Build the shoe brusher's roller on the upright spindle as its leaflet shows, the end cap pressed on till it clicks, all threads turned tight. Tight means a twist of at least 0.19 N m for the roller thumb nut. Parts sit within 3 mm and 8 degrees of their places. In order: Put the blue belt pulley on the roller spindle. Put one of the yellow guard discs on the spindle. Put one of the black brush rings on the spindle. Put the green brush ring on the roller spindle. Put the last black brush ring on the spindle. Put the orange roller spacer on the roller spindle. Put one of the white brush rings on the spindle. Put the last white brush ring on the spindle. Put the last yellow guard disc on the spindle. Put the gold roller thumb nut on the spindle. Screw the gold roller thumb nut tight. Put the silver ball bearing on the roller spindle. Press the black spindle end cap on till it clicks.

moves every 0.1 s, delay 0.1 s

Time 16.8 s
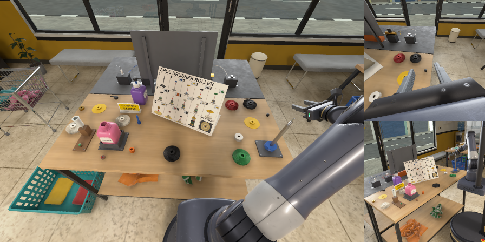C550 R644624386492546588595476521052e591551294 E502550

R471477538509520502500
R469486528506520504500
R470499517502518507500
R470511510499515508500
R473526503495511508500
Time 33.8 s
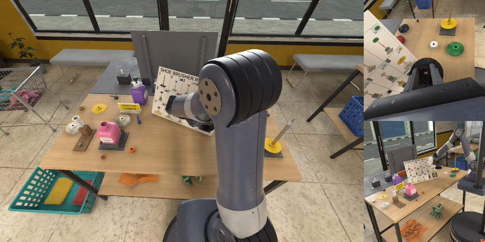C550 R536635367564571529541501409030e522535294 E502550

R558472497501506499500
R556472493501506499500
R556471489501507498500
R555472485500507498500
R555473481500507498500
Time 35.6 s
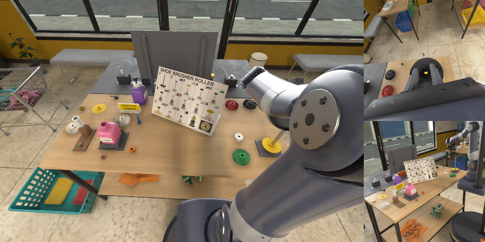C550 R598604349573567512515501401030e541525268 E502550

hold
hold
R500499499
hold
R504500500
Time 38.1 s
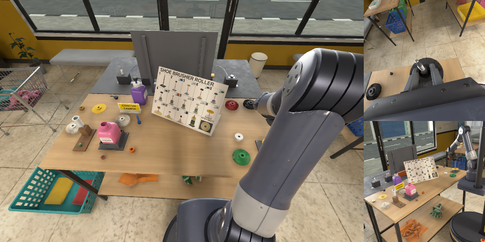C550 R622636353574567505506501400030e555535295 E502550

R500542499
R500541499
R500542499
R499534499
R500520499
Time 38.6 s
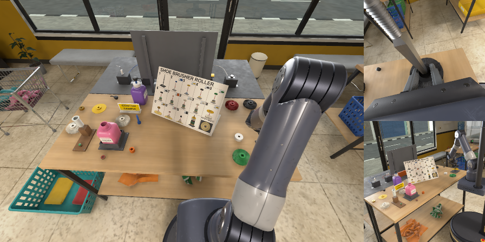C550 R621659353574567505506501400030e561545310 E502550

R500509499
hold
hold
R500500499500500500516
hold
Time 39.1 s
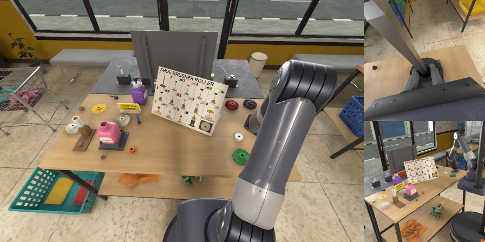C550 R621663353574567505506501400030e563549314 E502550

hold
hold
R499498499
R493492499
R486486499
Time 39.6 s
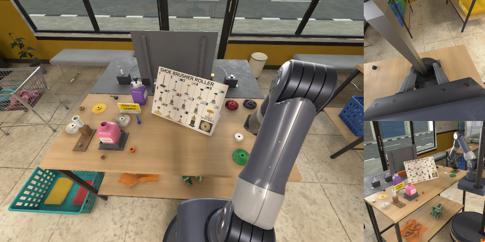C550 R621662352574567505506501400046e562549313 E502550

R476481498500501500500
R466479496500502500506
R459486494501504501500
R456496490501506501500
R452504486500507501500
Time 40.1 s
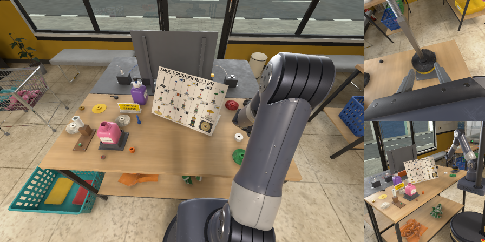C550 R604654351574568503502502400052e552542308 E502550

R450507482500508501500
R454508481499508500500
R464509482499507499500
R475516485499505500500
R485522490499503500500
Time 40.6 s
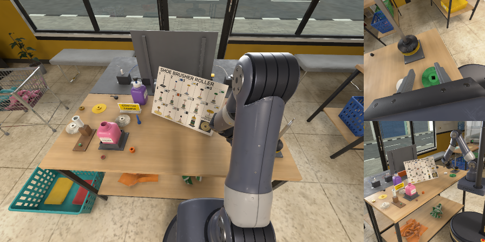C550 R581658342573567493489502401052e539542310 E502550

R493522495500502500500
R497518498
R500509499
hold
hold
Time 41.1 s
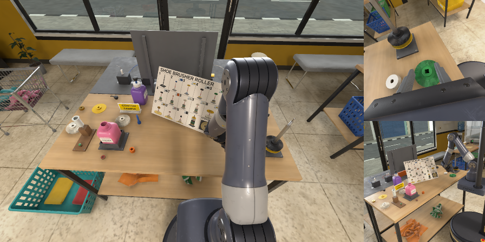C550 R578667341573567491487501401052e536548318 E502550

hold
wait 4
R504506498
R507514497
R507518498
R505518499
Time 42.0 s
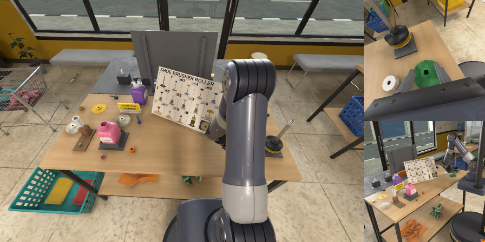C550 R579671340573568491486501401052e537550320 E502550

R503514499
R501508499
hold
hold
R500500499500500500469
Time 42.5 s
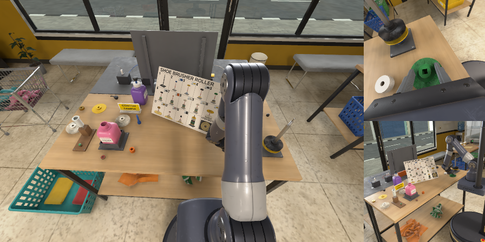C550 R580676340573568491487501401052e538555324 E502550

hold
hold
hold
hold
hold
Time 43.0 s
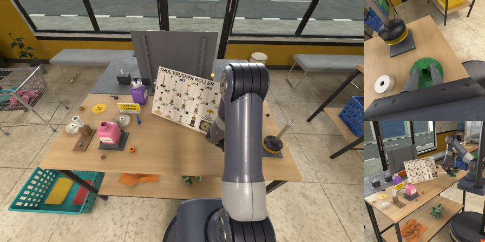C550 R580676340573568491487501401031e537555325 E502550

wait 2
R501488500
R502475502
R503461505500499500500
R506450509500498500500
R511443515500497500500
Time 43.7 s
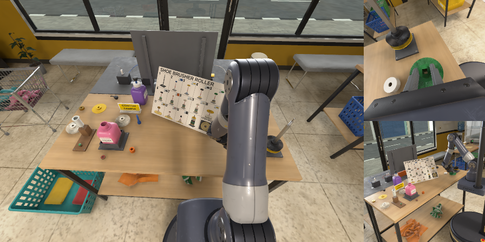C550 R581667341573568491487501401030e538548317 E502550

R515442519500496500500
R518442519500496500500
R519440517500496500500
R519439512500495500500
R518439508500495499500
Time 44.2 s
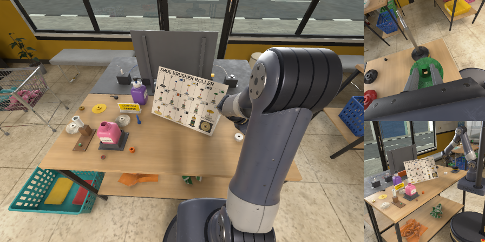C550 R589635350573568496494501400030e542533295 E502550

R517442503501495499500
R515448500500496499500
R511461498500497499500
R507476498500498499500
R504488499
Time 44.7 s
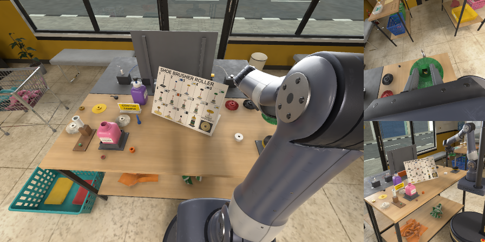C550 R597607352574568503502501400030e542527277 E502550

hold
hold
hold
hold
R508501500
R517503500
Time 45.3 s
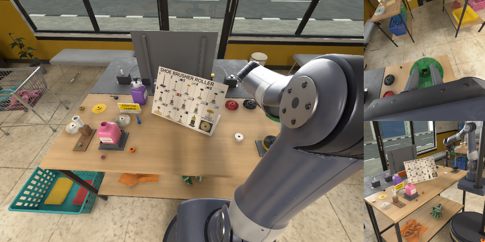C550 R598604352574567503503501400030e542527276 E502550

R526505500
R532505501
R535506501
R535506501500499500500
R529505500
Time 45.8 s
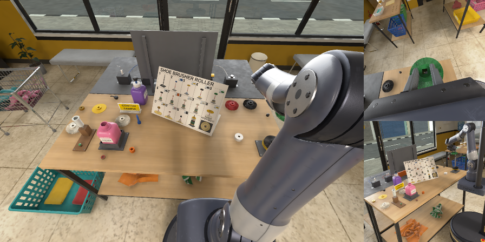C550 R612607352574567503503501400030e546528279 E502550

R520504500
R510505500
R504508500
R500512499
R499514499
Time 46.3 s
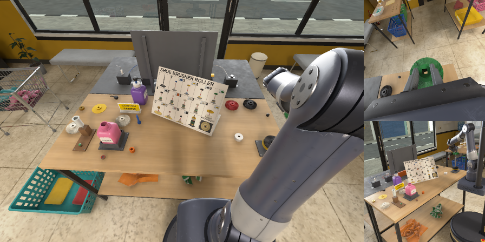C550 R622610352574567504504501400030e550529283 E502550

R500516500
R500519500
R500522499
R500524499
R500532500
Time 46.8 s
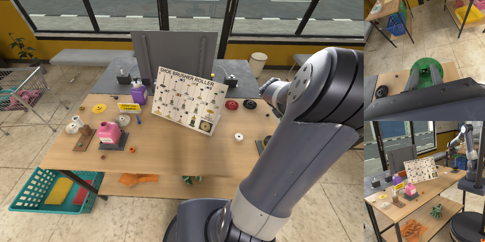C550 R621620352574567504504501400030e552531287 E502550

R500541500
R500546499
R500547499
R499546499
R499544499
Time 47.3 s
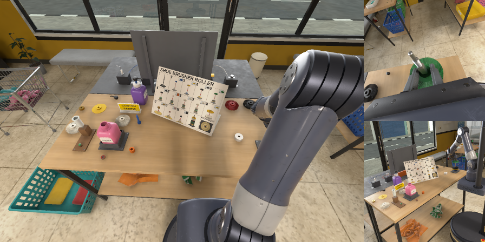C550 R622642353574567504504501400030e557538300 E502550

R500531499
R500515499
R500505499
hold
hold
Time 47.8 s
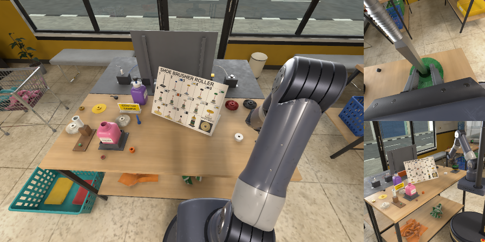C550 R621656353574567504504501400030e561545310 E502550

R500499499500500500516
hold
hold
hold
R499498499
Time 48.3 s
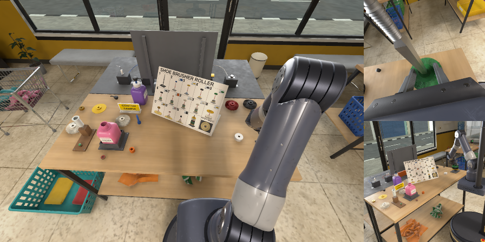C550 R621656353574567504504501400046e561545310 E502550

R492491501
R486484504501499499500
R483480511503496498500
R483482520504493498506
R489490535506487499500
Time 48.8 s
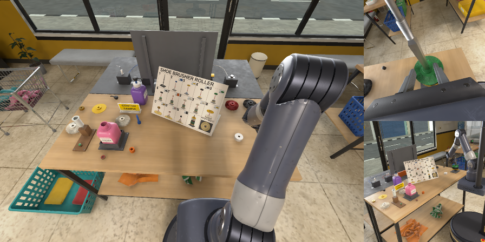C550 R616651355575566507507503400046e557542307 E502550

R496500549508482499500
R499512558507478501500
R499520563505474503500
R498524563503472504500
R496525561501472504500
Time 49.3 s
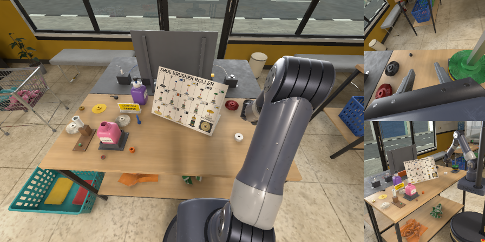C550 R613652382566564539540514409052e558547313 E502550

R495523559499471503500
R496518557499471502500
R498511556500471500500
R502506554500472499500
R507500552499472497500
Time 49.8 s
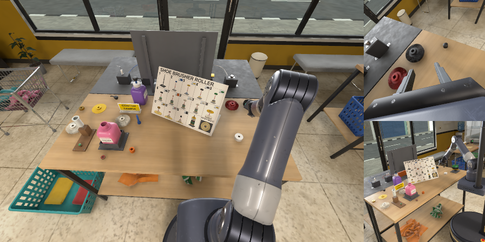C550 R612663413536566565579515441052e568561324 E502550

R513495549499473494500
R517496541498476492500
R518499529498481492500
R514504517499488494500
R509509507500494497500
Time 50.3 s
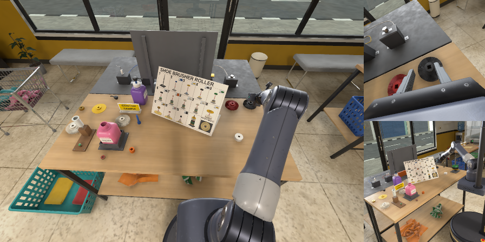C550 R618663436512567573598503482052e577579330 E502550

R503508502
hold
hold
hold
hold
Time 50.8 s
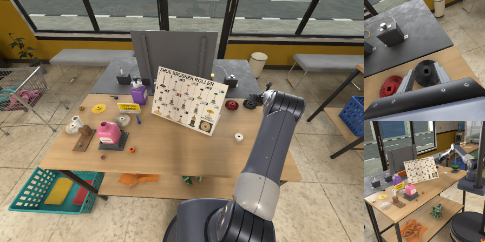C550 R620666439509567574599500487052e580584332 E502550

hold
hold
R499498499
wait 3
R500507503
R500514506
R500519506
